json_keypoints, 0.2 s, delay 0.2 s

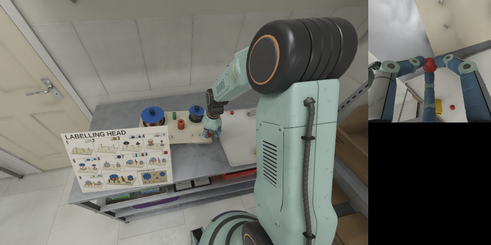R 450 -28 948, 0 -1 -100, 52 -85 1, 19, tips 0 -17 146, 15 9 146, -16 9 146. Base. Head -12 50. Camera 45 194 1564, 63 -14 -76, -21 -98 0
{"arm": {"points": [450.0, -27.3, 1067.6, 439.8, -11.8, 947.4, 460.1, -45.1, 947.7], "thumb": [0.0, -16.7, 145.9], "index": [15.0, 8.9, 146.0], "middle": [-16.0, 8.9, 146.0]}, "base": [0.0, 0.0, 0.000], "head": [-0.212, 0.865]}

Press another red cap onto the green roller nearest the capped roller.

{"arm": {"points": [487.3, 79.2, 1070.1, 481.4, 89.3, 950.0, 493.9, 68.7, 950.1], "thumb": [0.0, -10.4, 143.1], "index": [4.9, 3.4, 140.8], "middle": [-5.5, 3.6, 141.4]}, "base": [0.0, -0.2, 0.000]}
